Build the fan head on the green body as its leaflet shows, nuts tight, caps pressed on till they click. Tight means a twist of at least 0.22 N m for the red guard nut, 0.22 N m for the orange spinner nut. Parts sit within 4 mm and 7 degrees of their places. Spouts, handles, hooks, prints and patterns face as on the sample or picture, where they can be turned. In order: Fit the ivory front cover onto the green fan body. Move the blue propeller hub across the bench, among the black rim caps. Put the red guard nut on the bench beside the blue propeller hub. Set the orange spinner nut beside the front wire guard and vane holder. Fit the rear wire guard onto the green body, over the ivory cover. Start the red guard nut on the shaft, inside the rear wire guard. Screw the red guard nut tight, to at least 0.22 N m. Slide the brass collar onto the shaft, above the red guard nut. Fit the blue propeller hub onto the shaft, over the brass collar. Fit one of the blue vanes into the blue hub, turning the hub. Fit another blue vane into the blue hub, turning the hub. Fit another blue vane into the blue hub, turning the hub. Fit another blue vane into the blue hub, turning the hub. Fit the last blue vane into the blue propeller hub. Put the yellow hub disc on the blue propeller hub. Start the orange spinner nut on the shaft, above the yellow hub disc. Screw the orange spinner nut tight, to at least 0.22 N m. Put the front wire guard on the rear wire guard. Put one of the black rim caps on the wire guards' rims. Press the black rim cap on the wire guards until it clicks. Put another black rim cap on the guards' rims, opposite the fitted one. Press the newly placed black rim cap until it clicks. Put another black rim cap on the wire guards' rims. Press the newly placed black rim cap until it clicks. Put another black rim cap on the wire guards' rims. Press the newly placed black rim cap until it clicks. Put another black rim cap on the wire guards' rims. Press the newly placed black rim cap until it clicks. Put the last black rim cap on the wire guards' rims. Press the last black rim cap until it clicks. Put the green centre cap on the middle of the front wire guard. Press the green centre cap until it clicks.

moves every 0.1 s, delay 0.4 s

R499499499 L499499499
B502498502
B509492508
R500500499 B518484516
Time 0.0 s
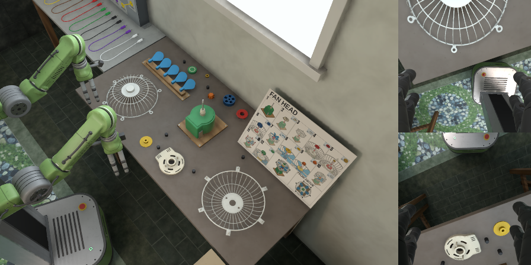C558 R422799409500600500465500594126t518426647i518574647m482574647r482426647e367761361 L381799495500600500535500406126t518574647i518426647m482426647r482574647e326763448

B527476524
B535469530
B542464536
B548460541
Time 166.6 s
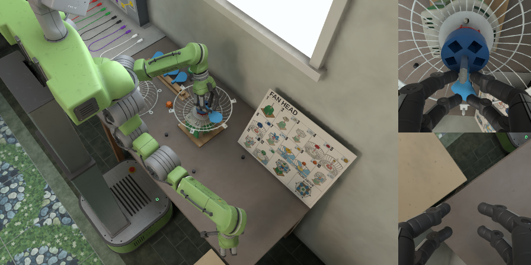C558 R526816331500600501488499599036t519474647i518526646m482526647r482474647e471765383 L513795464522592468576504565024t519519646i518480646m482485646r482515646e426762486

L498483500r500501500
L498474501
L495468507500496501500
L489469517501491503500
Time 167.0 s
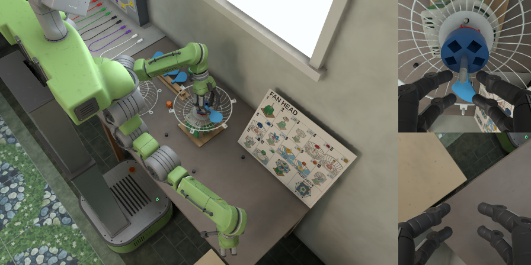C558 R526816331500600501488499599036t519474647i518526646m482526647r482474647e471765383 L513793464522592468576504565027t519521646i518478646m482481647r482519647e426761486

L482478529502484505500
L477488538503478506500
L473498543503474506500
L473504545504471505500
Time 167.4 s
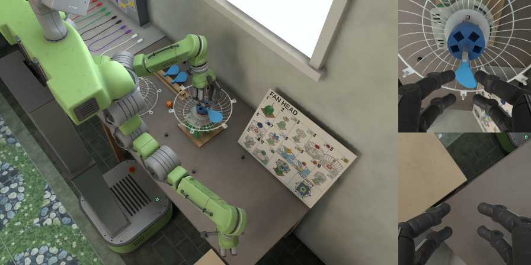C558 R526816331500600501488499599036t519474647i518526646m482526647r482474647e471765383 L511782467523593470572505569025t519520646i518480646m482480646r482520647e426755487

L473510544504470505500
L474513543504470504500
L474514543504470503500
L474516543503470501500
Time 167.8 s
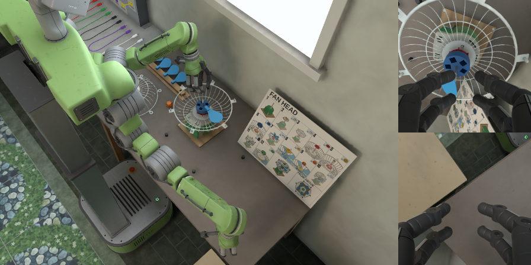C558 R526816331500600501488499599036t519474647i518526646m482526647r482474647e471765383 L502780484525595482543506590025t519520646i518480646m482480646r482520647e417754490

L474517543503471500500
L474519543503471499500
L474520542504472498500
L475523541503472497500
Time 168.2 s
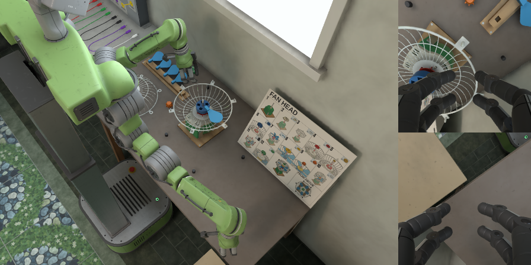C558 R526816331500600501488499599036t519474647i518526646m482526647r482474647e471765383 L492786502526597497502503600025t519520646i518480646m482480646r482520647e407758492

L476527540503473497500
L476531539503475496500
L479536534503480496500
L483541527502485496500
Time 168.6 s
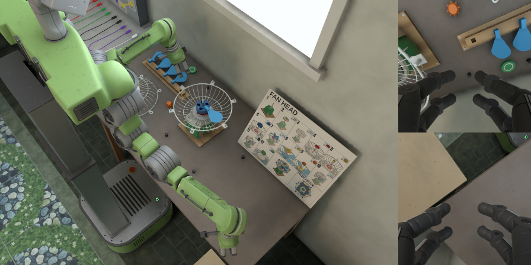C558 R526816331500600501488499599036t519474647i518526646m482526647r482474647e471765383 L482794520527596511462500593025t519520646i518480646m482480646r482520647e397764493

L489539517501491498500
L494531507501496499500
L498518501
L499508499
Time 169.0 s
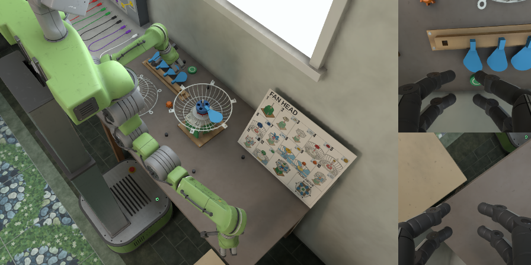C558 R526816331500600501488499599036t519474647i518526646m482526647r482474647e471765383 L474809534527594522437500577025t519520646i518480646m482480646r482520647e389772493

hold
hold
hold
Re499496501 L500508500e499496499
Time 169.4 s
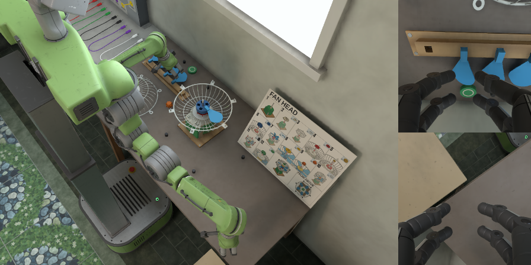C558 R526816331500600501488499599036t519474647i518526646m482526647r482474647e471765383 L473818536527593523434500575025t519520646i518480646m482480646r482520647e387775492

Re500495500 L500517500e498500499
L500523500
L500524500
L500518500
L499513500
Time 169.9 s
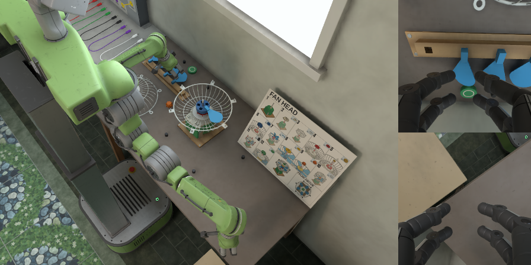C558 R526816331500600500488500599036t519474647i518526646m482526647r482474647e471763383 L473820536527594523434500575025t519520646i518480646m482480646r482520647e386775492

L498507500
hold
hold
hold
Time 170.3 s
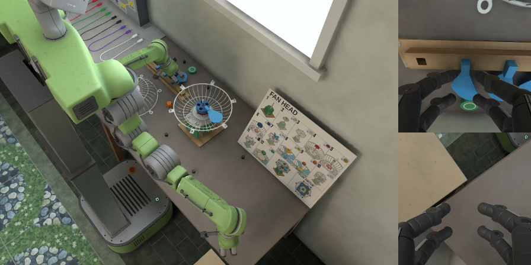C558 R526816331500600500488499599036t519474647i518526646m482526647r482474647e471764383 L474829536527594523434500575025t519520646i518480646m482480646r482520647e386777492

Lt499499500
L499501500
hold
Li500500501
L499501501
Lt501500501i500500501
Lt501498500i500502500m500502500r500497500
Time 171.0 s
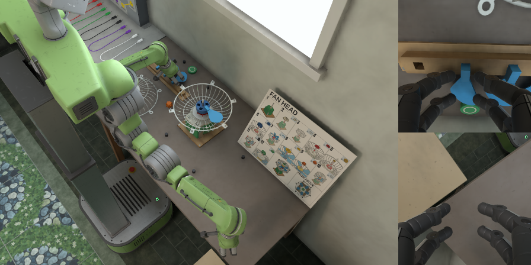C558 R526816331500600501488499599036t519474647i518526646m482526647r482474647e471764383 L474830536527593523434500575023t518519646i518480646m482480646r482520647e386778491

Lt500495500i500505500m500505500r500495500
Lt500495500r500495500
Lt500495500i500505500m500505500r500495500
Lt500495500i500505500m500505500r500495500
Lt500495500i500505500m500505500r500495500
Lt500495500i500505500m500505500r500495500
Lt500500499i500500499m500505500r500495500
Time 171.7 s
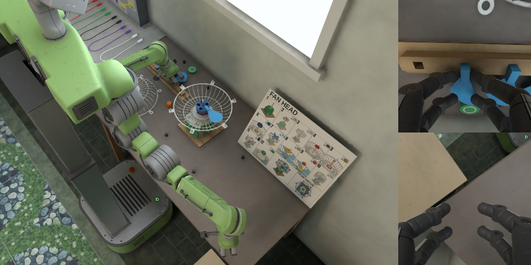C558 R526816331500600501488499599036t519474647i518526646m482526647r482474647e471764383 L474830536527593523434500575016t518515647i518484646m482485647r482516647e386778492

L499502500t500500499i500500499m500505500r500495500
Lt500498500i500501500m500503500r500497500
Lt500493498i500509498m500506497r500493497
Lt500488496i500516494m500513493r500487493
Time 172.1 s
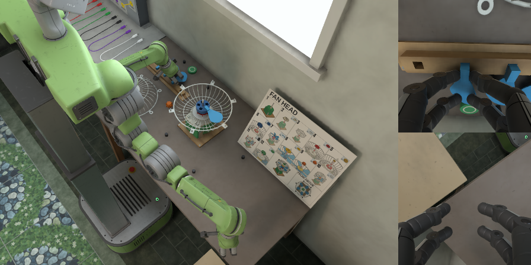C558 R526816331500600501488499599036t519474647i518526646m482526647r482474647e471764383 L474829536527593523434500575009t518512647i518487647m482490647r482510647e386778492

Lt500485493i500521490m500518490r500482490
hold
Lt501485493i500521491
hold
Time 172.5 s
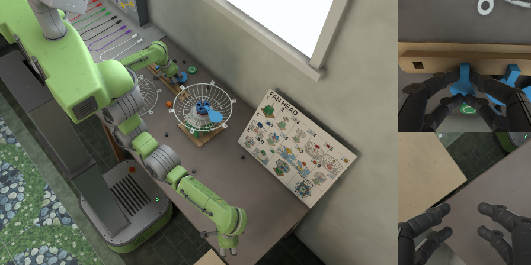C558 R526816331500600501488499599036t519474647i518526646m482526647r482474647e471764383 L474830536527593523434500575008t518511647i518487647m482494646r482506646e386778492

hold
L499496500
L499491500
L499482500t500488495i500518492m500514493r500486493
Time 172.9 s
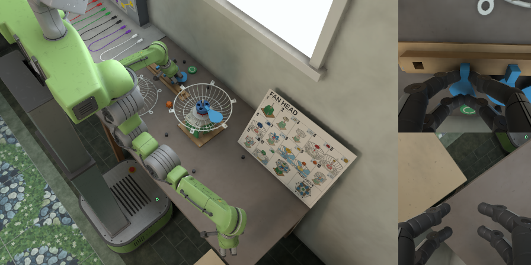C558 R526816331500600501488499599036t519474647i518526646m482526647r482474647e471764383 L474830536527593523434500575007t518510647i518488646m482495645r482505646e386778492

L499475499t500492497i500512495m500508496r500492496
L502464494500501499500t500493497i500510496m500506497r500494497
L506454486499502499500
L511448476499503498500t500492497i500511496m500508497r500492497
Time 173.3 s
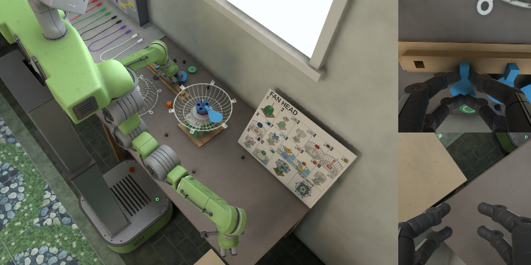C558 R526816331500600501488499599036t519474647i518526646m482526647r482474647e471764383 L474827536527593523434500575007t519511647i518488647m482495645r482505646e386777492

L517447467500505497500t500490496i500513494m500510495r500490495
L523450460500506495500t500489495i500515493m500512494r500488494
L527454457499507494500t500488494i500517492m500514493r500486493
L531461456498508493500t500486494i500519491m500515492r500485492
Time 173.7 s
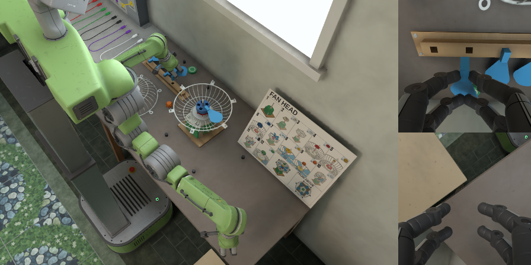C558 R526816331500600501488499599036t519474647i518526646m482526647r482474647e471764383 L475812532528593522435501576007t519511647i518488647m482494646r482506646e388771492

L534467454498508492500t500485493i500521490m500517491r500483491
L537475451499508491500t500487495i501518492m500514493r500486493
L538483449499508490500t500486494i501520491m500516492r500484492
L538493448499507490500i501521490m500517491r500483491
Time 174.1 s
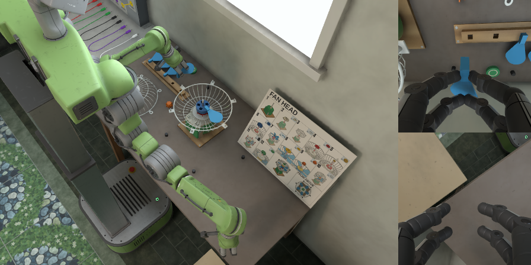C558 R526816331500600501488499599036t519474647i518526646m482526647r482474647e471764383 L485792515537591520443506582007t519511647i518488646m482495645r482506645e394765490

L536501448499506491500t500485493i501521490
L529506454499505493500i501521490
L521509463499504494500
L512511478
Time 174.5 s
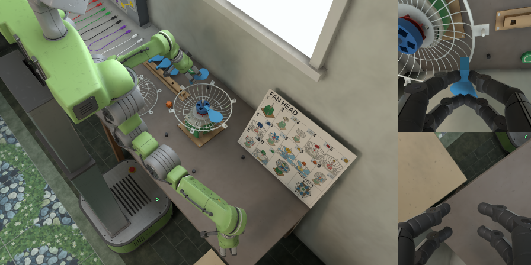C558 R526816331500600500488500599036t519474647i518526646m482526647r482474647e471764383 L501783495549586514453513587007t519511647i518488646m482495645r482505645e402763486

L504511491500501498500
L500507498500501499500t500487494i501518492m500514493r500486493
Lt500492496i501512495m500508496r500492496
Lt500493497i501510496m500506497r500493497
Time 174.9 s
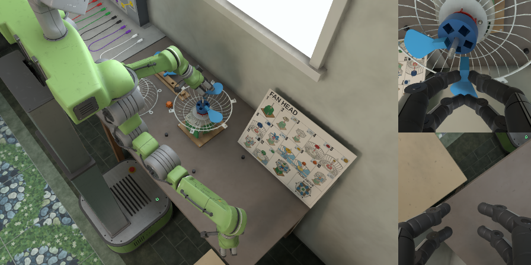C558 R526816331500600501488499599036t519474647i518526646m482526647r482474647e471764384 L513785477557582510460518590007t519511647i518488646m482495645r482505645e407764482

Li501510496
Li501510496r500493497
L498501500501500501500i501510496
L498503500502500501500i501510496
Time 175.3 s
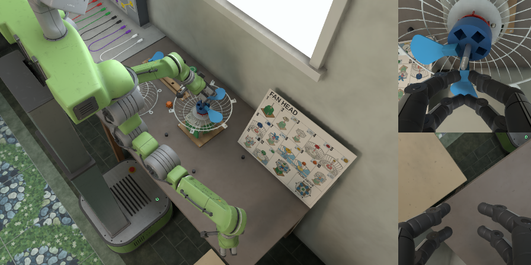C558 R526816331500600500488499599036t519474647i518526646m482526647r482474647e471764384 L514788476558581509461518590007t519511647i518488647m482494645r482506645e407765482

L498503501502500501500i501510496
L497503501i501510496
L496501501i502510496
L495501500501500500500i502510496
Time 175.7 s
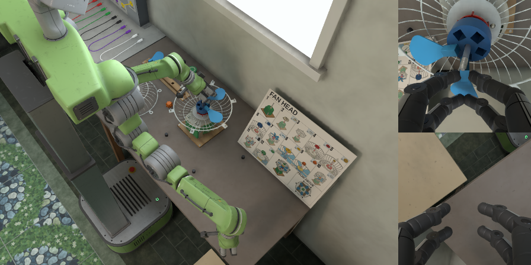C558 R526816331500600501488499599036t519474647i518526646m482526647r482474647e471764383 L514788476557581510460516590008t519511647i518488647m482494645r482506645e407765482

L498500498505500503500i502510496
L500500495510501506500i502510496
L503501494510501509500i502510496
L504502496508500511500i502510496
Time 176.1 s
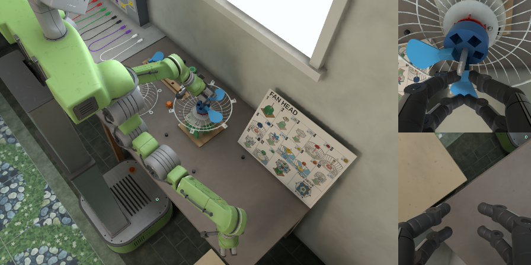C558 R526816331500600501488499599036t519474647i518526646m482526647r482474647e471764384 L513790476557582511460515591008t519511647i518488647m482494645r482506645e406766482

L504501498505500511500i502510496
L503502500501500510500i502510496
L502503502497500509500i502510496
L502504503496499508500i502510496
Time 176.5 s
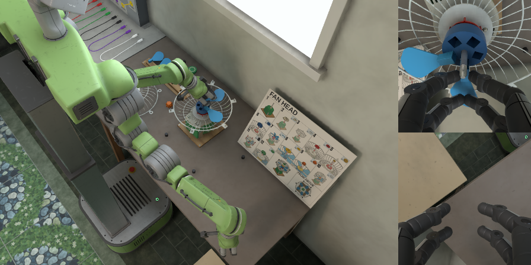C558 R526816331500600501488499599036t519474647i518526646m482526647r482474647e471764383 L514790474547586521460499592008t519511647i518488647m482494645r482506645e413762478

L501504502497499506500i502510496
L501504501498500504500i502510496
L500505501498500503500i502510496
L499504501i502510496
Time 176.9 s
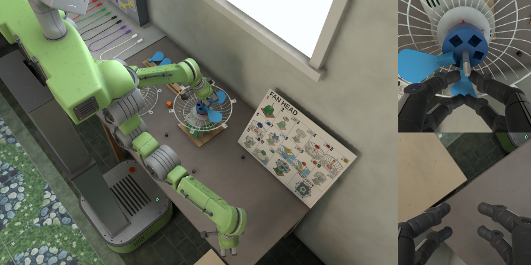C558 R526816331500600500488499599036t519474647i518526646m482526647r482474647e471764384 L515792475535591521460495592008t519511647i518488647m482494645r482506645e421756478

Li502510496
Li502510496
Li502510496
Li503510496
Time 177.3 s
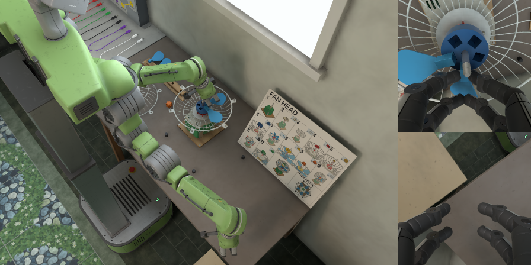C558 R526816331500600501488499599036t519474647i518526646m482526647r482474647e471764384 L516794475530593519460495592008t519511647i518488647m482494645r482506645e423755478

Li503510496
Li503510496
Li503510496
Li503510496
Li503510496
Li503510496
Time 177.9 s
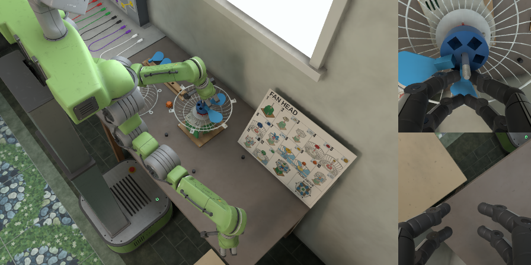C558 R526816331500600501488499599036t519474647i518526646m482526647r482474647e471764384 L516795475531593518460495592008t519511647i518488647m482494645r482506645e423755478

Li503510496
Li503510496
L499499499500504500500t499492497i503510496
L499499497500509500500i503510496
L500499495500517500500i503510496
L500499492500525500500i503510496
L499499490500531500500i503510496
L499499489500533500500t500493497i503511496
L497499490500534500500t500491496i503513495m500509496r500491496
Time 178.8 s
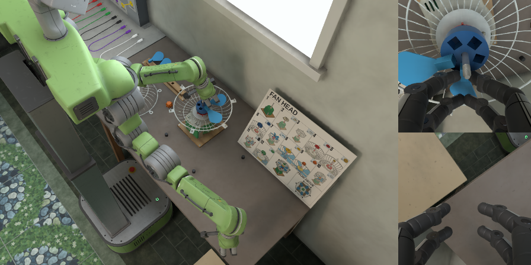C558 R526816331500600501488499599036t519474647i518526646m482526647r482474647e471764384 L516795474532593516468495595008t518511647i518488647m482494645r482506645e422756478

L496499489500534500500t500490496i503515494m500511495r500489495
L495499490500534500500t500488495i503516493m500513494r500487494
L494499490500533500500t500487494i503518492m500515493r500486493
L493499491499532500500t500486494i503520491m500516492r500484492
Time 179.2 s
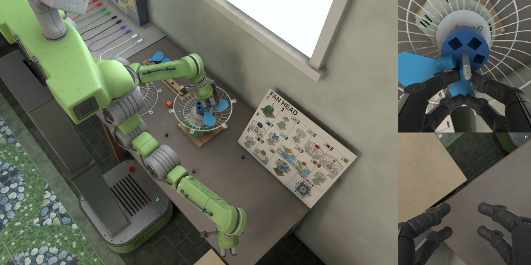C558 R526816331500600501488499599036t519474647i518526646m482526647r482474647e471764384 L517794470535594501511495599008t518511647i518488647m482494645r482506645e421758481

L492499493499529500500t500486493i503521490m500517491r500483491
L493499496500522500500i502521490
L495499497500514500500i502521490
L497500498500507500500t501490496i502515494m500511495r500489495
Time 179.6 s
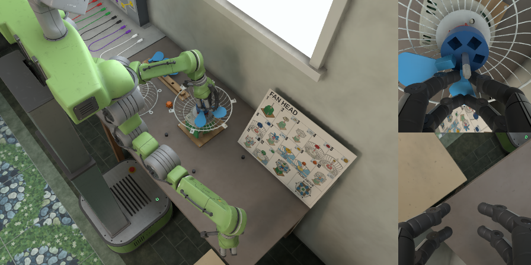C558 R526816331500600501488499599036t519474647i518526646m482526647r482474647e471764384 L515794465532594485556495583007t518511647i518488647m482495645r482505645e422759483

Lt501494497i502510496m500506497r500494497
Li502511496
Lt500493497i502510496r500493497
Li502510496
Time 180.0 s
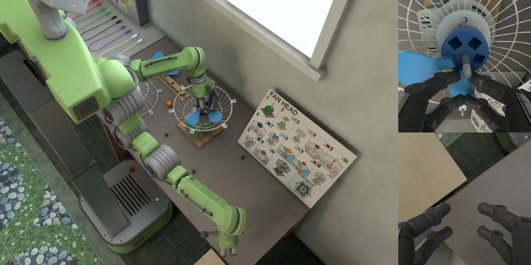C558 R526816331500600501488499599036t519474647i518526646m482526647r482474647e471764384 L513794463526593476576495564007t518510647i518488647m482495645r482505645e423758484

Lt500494498i502508497m500505498r500495498
Lt500498499i501503499m500502499r500498499
Lt500501500i500499500m500499500r500501500
Lt500501500i500499500m500499500r500501500
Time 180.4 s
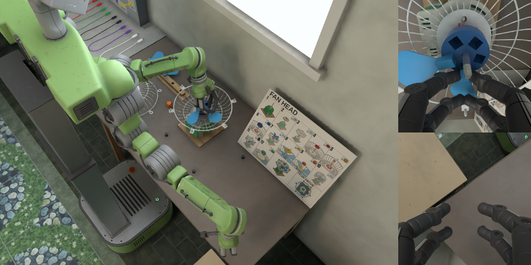C558 R526816331500600501488499599036t519474647i518526646m482526647r482474647e471764384 L513795462526594476577495564008t518511647i518488647m482494645r482506645e423758484

Lt500502500i500498500m500498500r500502500
Lt500502500i500498500m500498500r500502500
Lt500505500i500494500m500493500r500507500
Lt500506500i500493500m500490501r500510501
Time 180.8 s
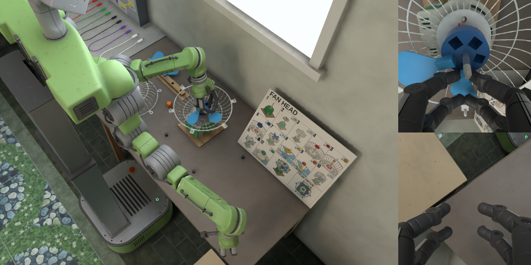C558 R526816331500600501488499599036t519474647i518526646m482526647r482474647e471764384 L513795463526594476577495564010t518513647i518487647m482493646r482507646e423758484

Li500496500m500491501r500509501
Lm500494501r500506501
Lr500503500
hold
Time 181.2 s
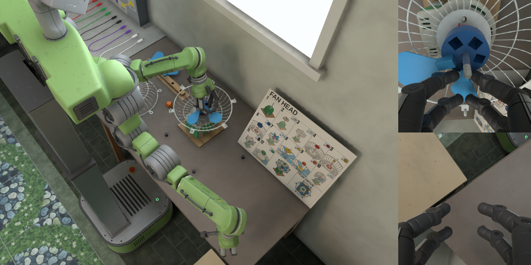C558 R526816331500600501488499599036t519474647i518526646m482526647r482474647e471764384 L513795463526594476577495564018t518517647i518483647m482488646r482512646e423758484

L499498500m500499500r500501500
L499494500
L498487500
L497475502500499500500
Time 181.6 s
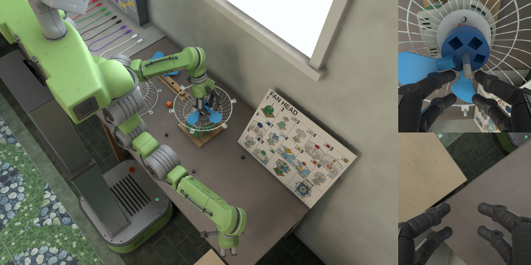C558 R526816331500600501488499599036t519474647i518526646m482526647r482474647e471764384 L513795463526594476577495564024t518520647i518480647m482481647r482519647e423758484

L495467505500498501500
L488467518500492502500
L480475531500485503500
Re501499499 L473487542500479504500e483503511
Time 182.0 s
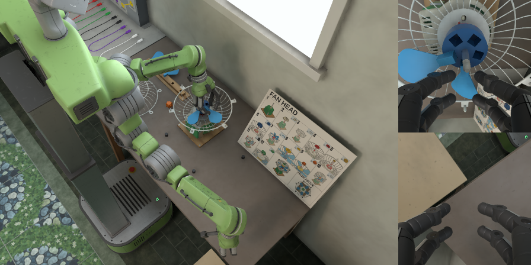C558 R526816331500600501488499599036t519474647i518526646m482526647r482474647e471764384 L513790463526594476577495564024t518520647i518480647m482480647r482520647e423756483

L469496548501475505500
L468504551501472505500
L468507550501471504500
L468511550501471503500
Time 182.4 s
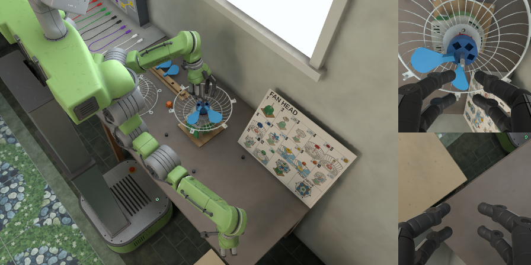C558 R526816331500600501488499599036t519474647i518526646m482526647r482474647e471763384 L506779474527594481563497577024t518520647i518480647m482480647r482520647e419752487

L469513549502471502500
L469515549502471502500
L469517549501471501500
L469518549501471499500
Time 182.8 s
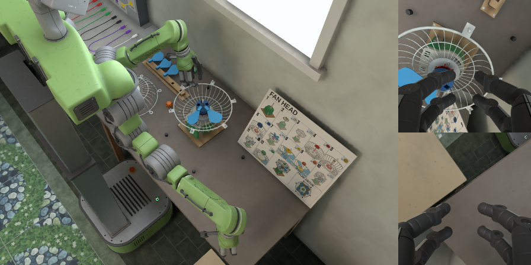C558 R526816331500600501488499599036t519474647i518526646m482526647r482474647e471763383 L494782495527596492529499596024t518520647i518480647m482480647r482520647e408756491

L469519549501471498500
L469521548501472498500
L470523547501473497500
L471528546502475497500
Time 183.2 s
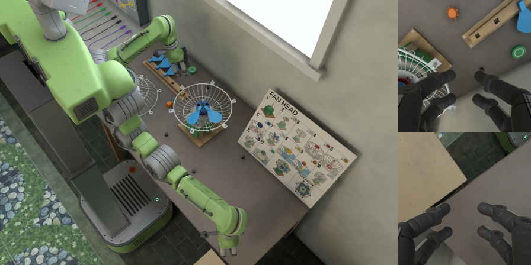C558 R526816331500600501488499599036t519474647i518526646m482526647r482474647e471763383 L482788515527596505488498599024t518520647i518480647m482480647r482520647e398762494

L472532545502476496500
L476539538501481496500
L481542529501486497500
L489537517501492498500
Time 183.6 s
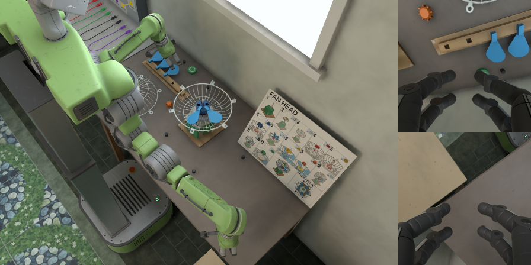C558 R526816331500600501488499599036t519474647i518526646m482526647r482474647e471763383 L470798535527595516452499588024t518520647i518480647m482480647r482520647e389768494

L495528506
L498515501
L499505499
hold
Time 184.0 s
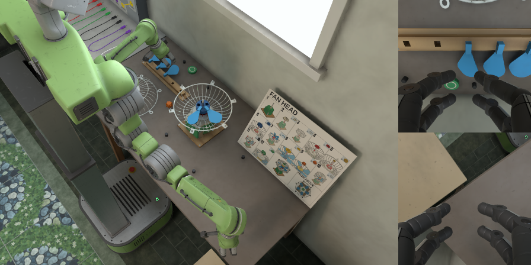C558 R526816331500600501488499599036t519474647i518526646m482526647r482474647e471763383 L463814548527594523434501575024t518520647i518480647m482480647r482520647e384776493

L499500500
hold
hold
hold
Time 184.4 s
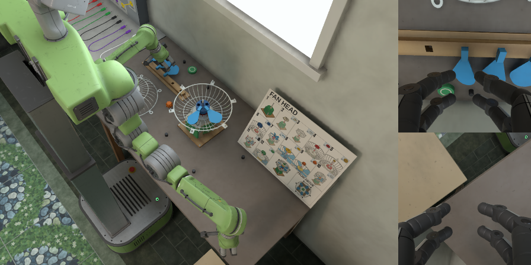C558 R526816331500600501488499599036t519474647i518526646m482526647r482474647e471763383 L463818548527593523434501575024t518520647i518480647m482480647r482520647e383777492

L499500500
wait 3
L499509500e499497499
L499518500
L499524500
L499523500501500500500
L499518500
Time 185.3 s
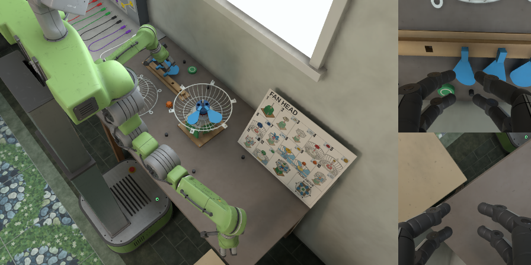C558 R526816331500600501488499599036t519474647i518526646m482526647r482474647e471763383 L463819548527593523434501575024t518520647i518480647m482480647r482520647e383777492

L499513500
L499507500
hold
Lt500500499
